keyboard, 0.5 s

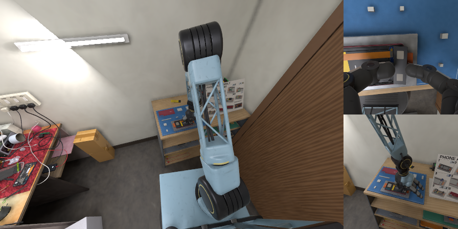R 175 810 638, 6 98 17, 98 -9 19, 15, tips 0 -21 158, 30 112 167, 0 17 160, -30 114 166. Camera 852, 0 75 66, 100 0 0

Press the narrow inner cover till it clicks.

> a4 s1 k2 q5 j6 x15
